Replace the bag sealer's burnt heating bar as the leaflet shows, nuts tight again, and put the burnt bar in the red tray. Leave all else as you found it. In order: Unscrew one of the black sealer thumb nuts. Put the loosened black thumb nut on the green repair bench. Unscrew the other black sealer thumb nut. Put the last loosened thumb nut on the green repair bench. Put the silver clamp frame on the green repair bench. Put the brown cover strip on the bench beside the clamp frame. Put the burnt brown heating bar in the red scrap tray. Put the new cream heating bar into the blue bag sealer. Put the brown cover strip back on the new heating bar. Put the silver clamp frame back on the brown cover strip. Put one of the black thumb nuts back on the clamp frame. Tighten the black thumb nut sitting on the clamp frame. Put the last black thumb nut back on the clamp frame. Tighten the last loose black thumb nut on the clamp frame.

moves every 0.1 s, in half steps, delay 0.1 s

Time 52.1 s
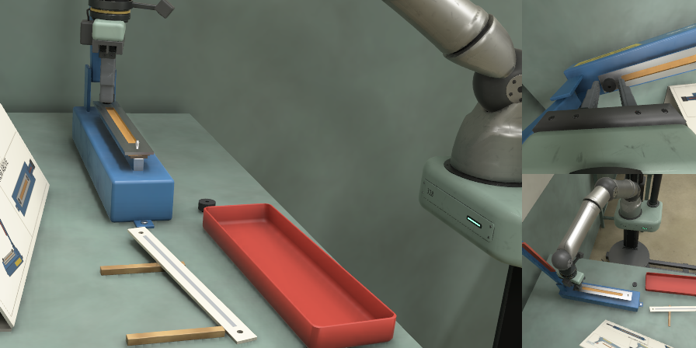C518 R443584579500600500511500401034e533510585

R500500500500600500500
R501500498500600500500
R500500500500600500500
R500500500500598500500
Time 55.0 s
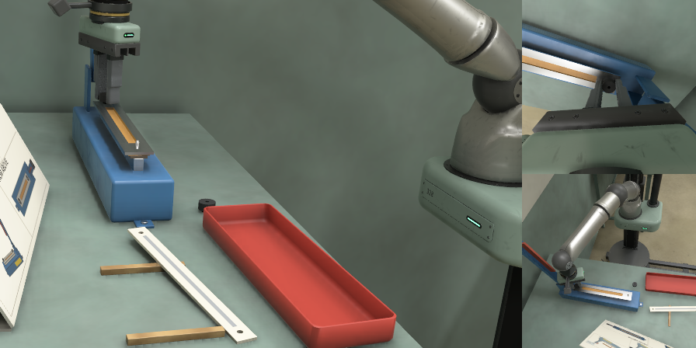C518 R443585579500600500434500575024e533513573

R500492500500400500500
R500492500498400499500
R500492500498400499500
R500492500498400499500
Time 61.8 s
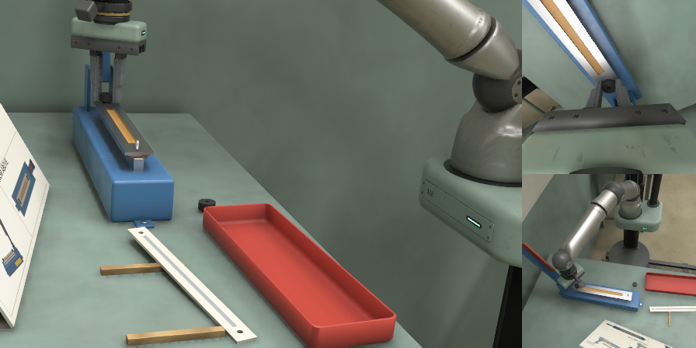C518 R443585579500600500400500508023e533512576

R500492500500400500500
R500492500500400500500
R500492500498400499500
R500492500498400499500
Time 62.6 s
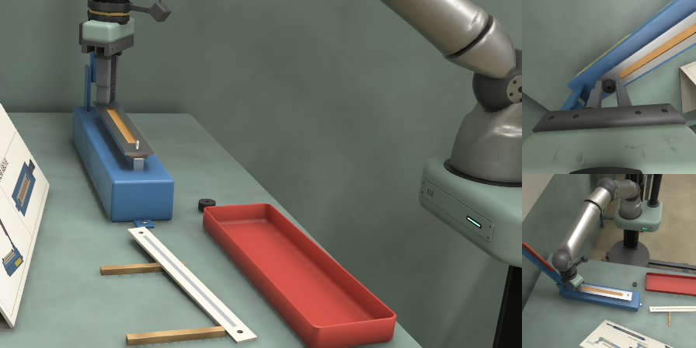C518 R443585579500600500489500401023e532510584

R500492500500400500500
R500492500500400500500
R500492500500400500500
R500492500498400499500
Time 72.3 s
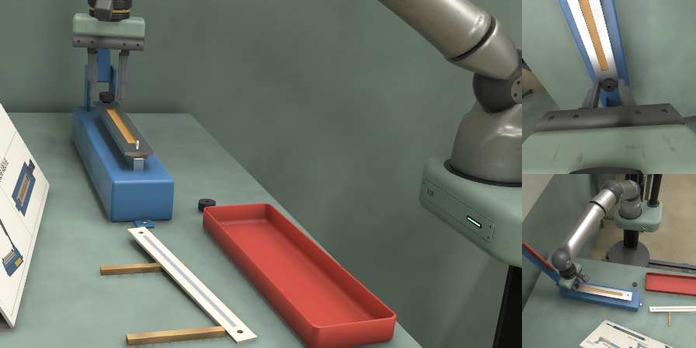C518 R443583579501600500400501495034e533512577

R500500500500600500500
R500500500502600501500
R500500500502600501500
R500500500500600500500
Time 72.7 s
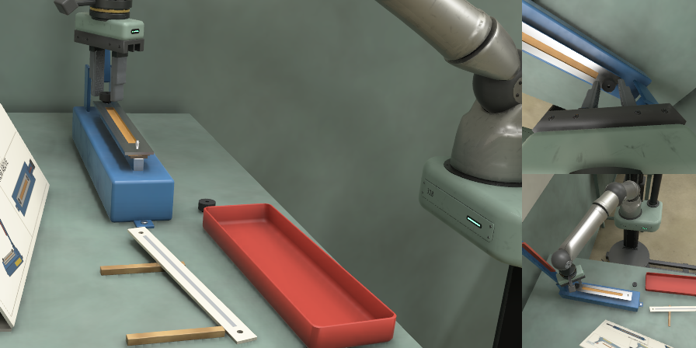C518 R443584579500600500425500566034e533513574

R500500500500596500500
R500504500500572500500
R501506498500546500500
R500504500500522500500
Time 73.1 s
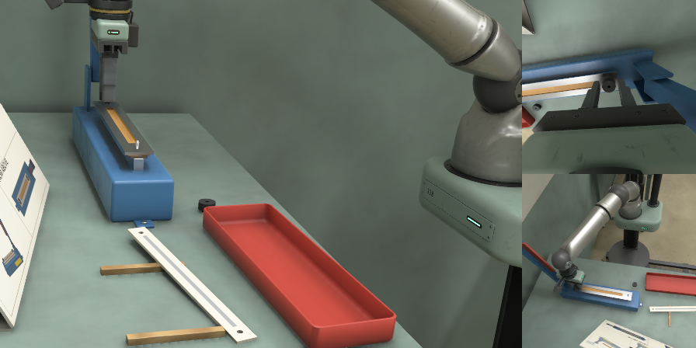C518 R443584579500600500477500597034e533514570

hold
hold
R499500502500500500467
hold
hold
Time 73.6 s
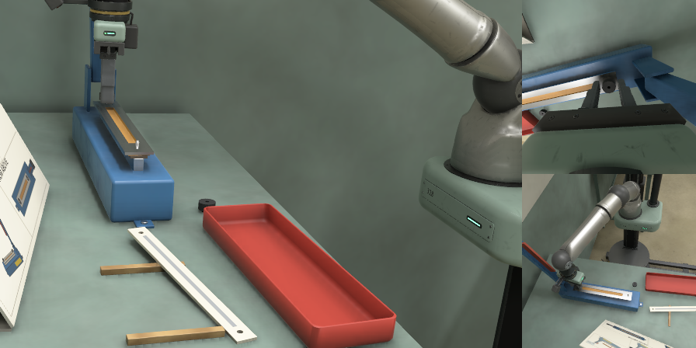C518 R443584579500600500483500599024e532514570

R500500500
R500500500500498500500
R500496500500484500500
R500494500500466500500
R500492500500438500500
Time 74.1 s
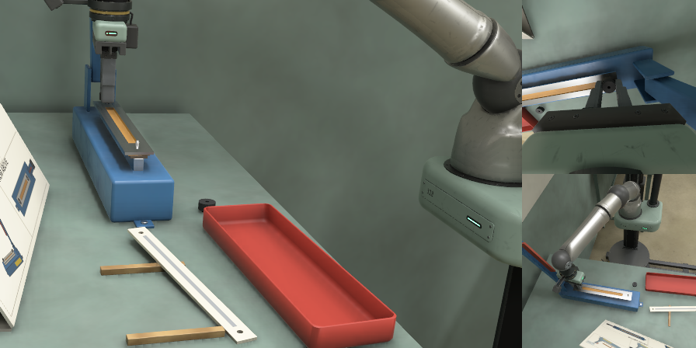C518 R443584579501600500478500598024e532514570

R500492500500412500500
R500492500499402502500
R500492500500400500500
R500492500500400500500
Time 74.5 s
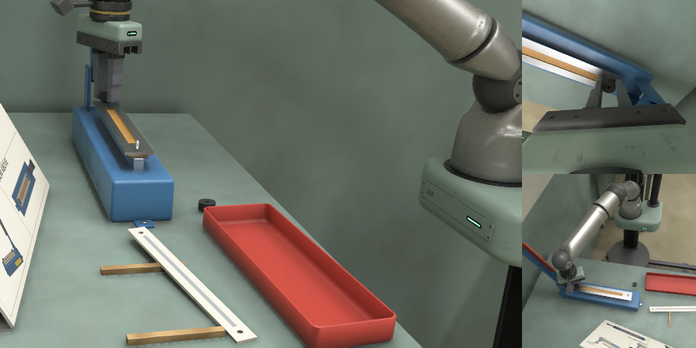C518 R443584579500600500427500568024e533513573

R500492500499400502500
R500492500500400500500
R500492500500400500500
R500492500500400500500
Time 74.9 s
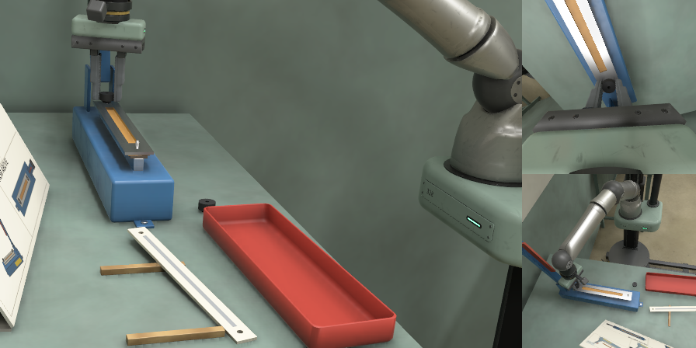C518 R443584579500600500401500488024e533512577

R500494500498400499500
R500494500498400499500
R500494500500400500500
R500494500500402500500
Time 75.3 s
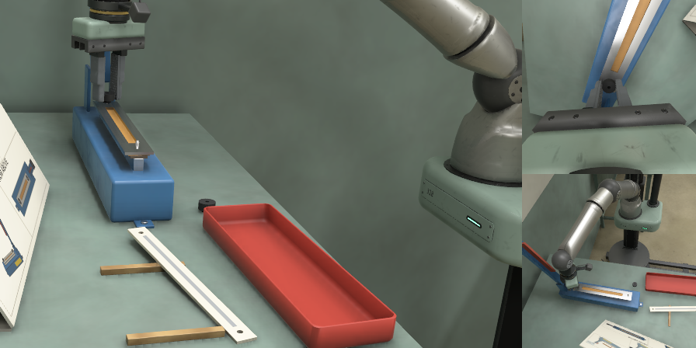C518 R443584579500600500437500422024e533511581

R500494500500400500500
R500494500500400500500
R500494500500400500500
R500494500500400500500
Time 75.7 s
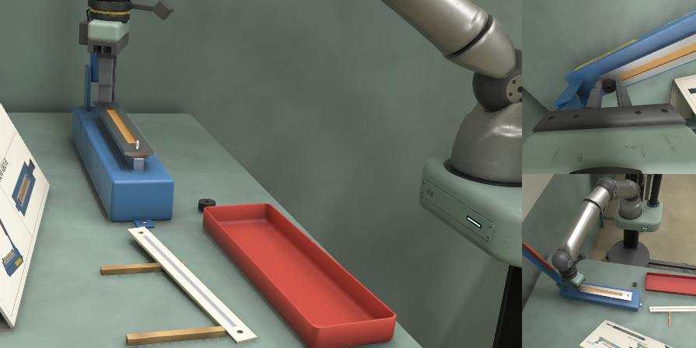C518 R443584579500600500508500400024e532510585

R500494500500400500500
R500494500500400500500
R502502501501400498500
R502504501501400498500
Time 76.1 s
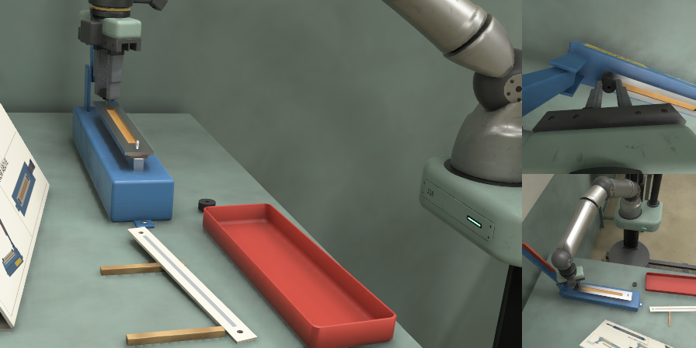C518 R443583579500600500575500434024e532510589

R502500501498408499500
R500500500498444499500
R500502500500482500500
hold
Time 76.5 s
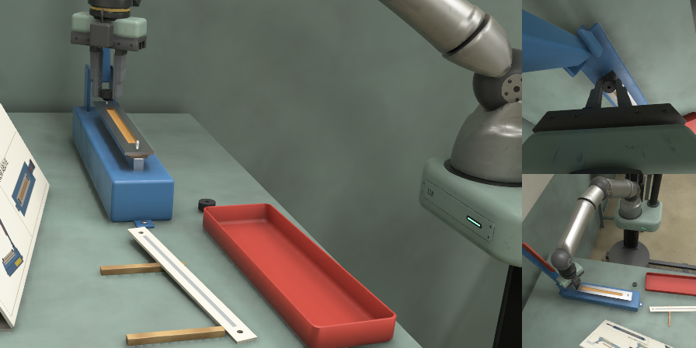C518 R443583579500600500598500482024e532511592

hold
R500486500500500500500
R502472501
R513466505500496500500
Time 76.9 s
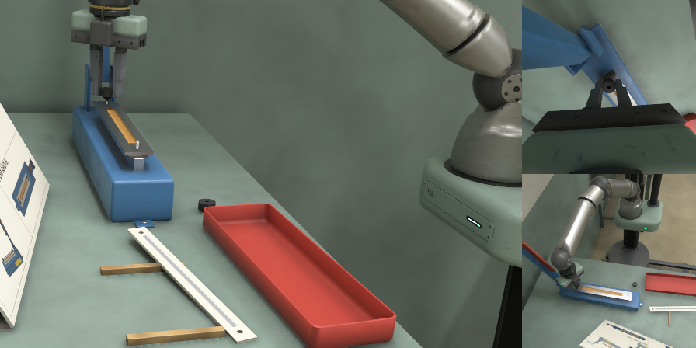C518 R443582579500600500598500482024e532510592

R529470509500494500500
R549480519500490500500
R563492531500486500500
R558498551500484500500
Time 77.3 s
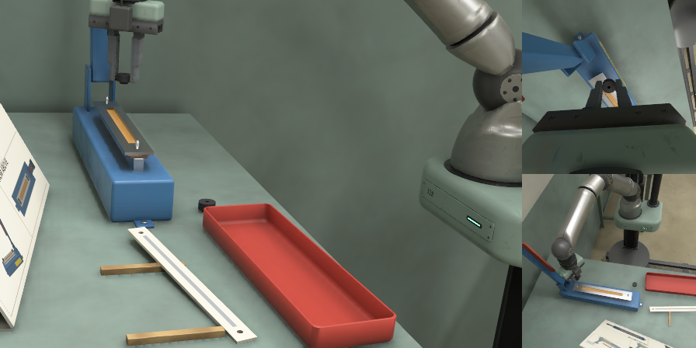C518 R450576582500600500599500487024e538502594

R543500570501484498500
R526506584499484497500
R515516587500486500500
R508544571500490500500
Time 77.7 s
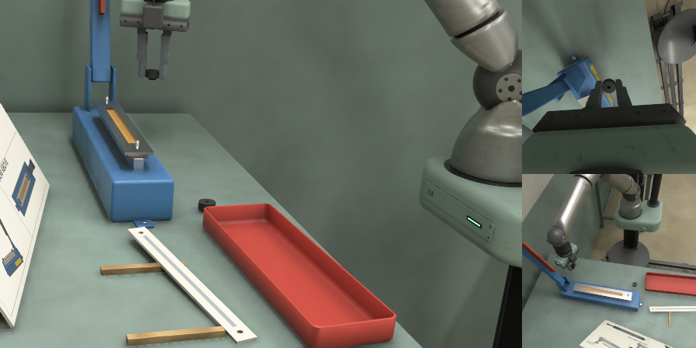C518 R460577596500600500600500500024e547494602

R505572549500494500500
R502590524500496500500
R502592508
R500580500
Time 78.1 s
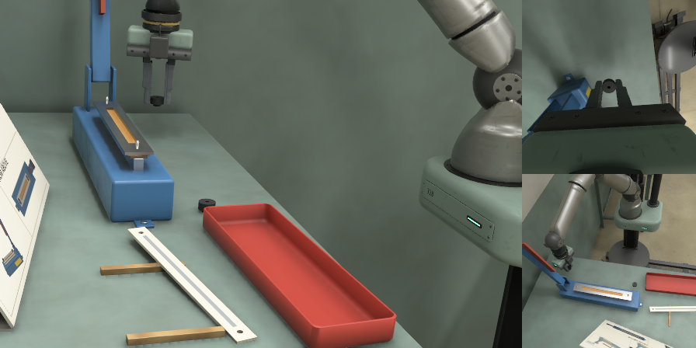C518 R461593608500600500600500505024e545497608

R499564497
R500544500
R499526502
R502512501
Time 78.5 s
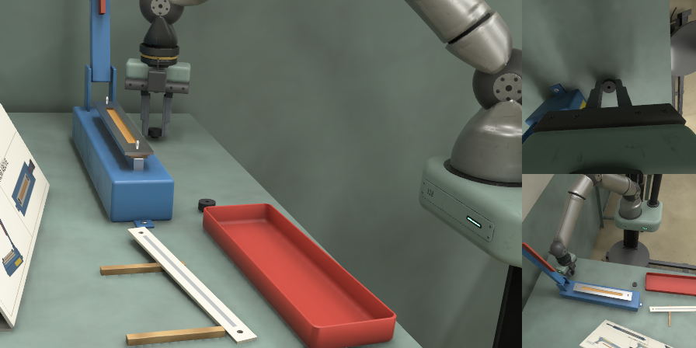C518 R461606608500600500600500505024e540502609

hold
hold
R500500500500500500518
hold
hold
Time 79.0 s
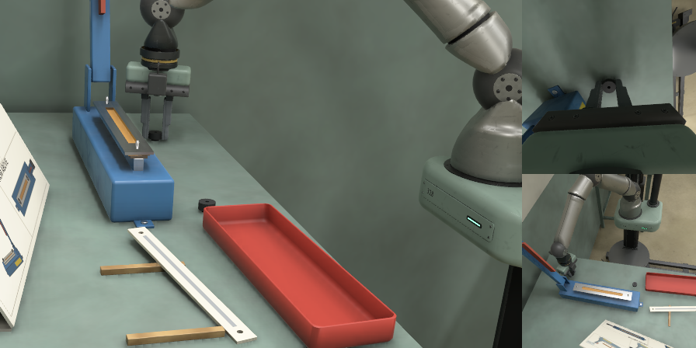C518 R461607608500600500600500505029e540503609

hold
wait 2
R500484500
R500466500
R500444500
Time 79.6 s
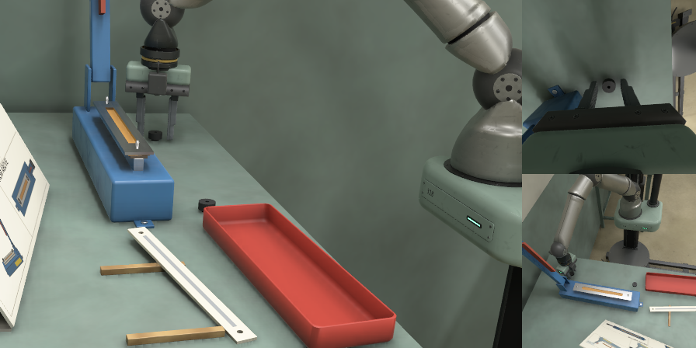C518 R461606608500600500600500505042e540502609

R498428499
R498414495
R498410487500498500503
R495420465500494500500
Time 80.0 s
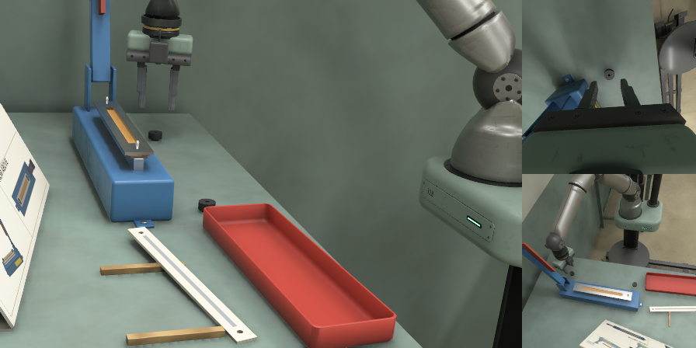C518 R461590607500600500600500505042e545497608

R488436440501490498503
R483464419501488498500
R482486410500486500503
R482498405500486500500
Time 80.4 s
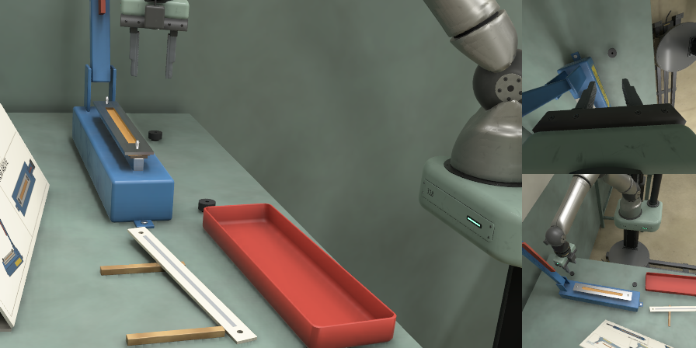C518 R459576595500600500599500512048e546495602

R482500405500486500503
R481502404500484500500
R481502407500484500500
R482502414500486500500
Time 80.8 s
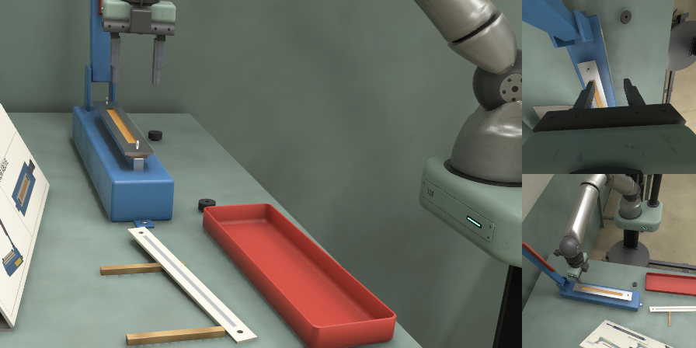C518 R455576577500600500598500522054e541499594

R486506428500488500500
R491520451
R495532472497496501503
R497522489
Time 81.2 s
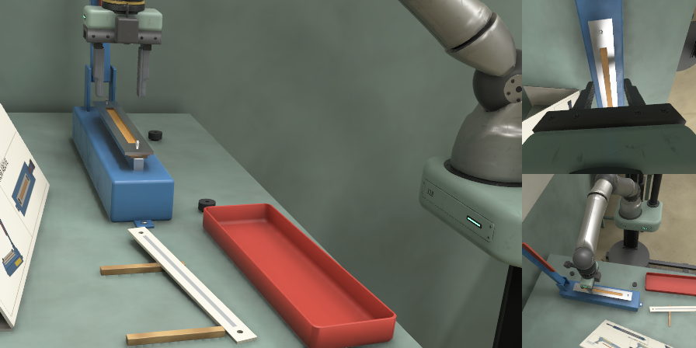C518 R451578558500600501595499531054e536505586

R499506497
hold
R500500500
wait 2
R500512500
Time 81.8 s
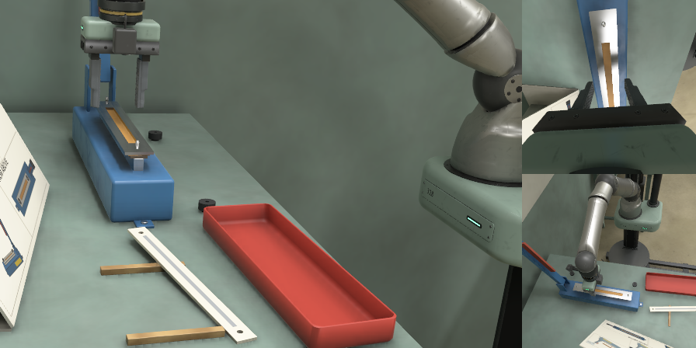C518 R451581557500600500595500533057e535506586

R500522500
R500526500
R500522500
R500514500
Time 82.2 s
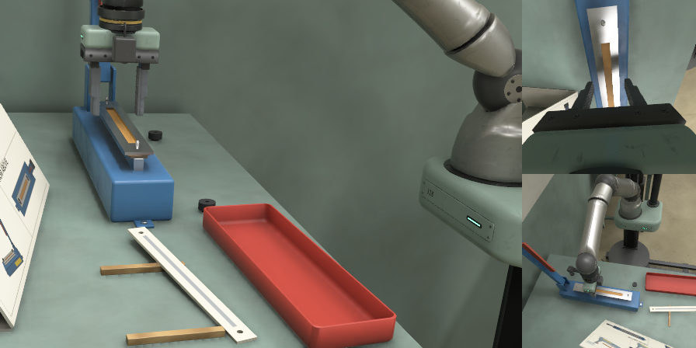C518 R451585557500600500595500533057e535507586

hold
hold
R500500500502500501460
R500500500502500501460
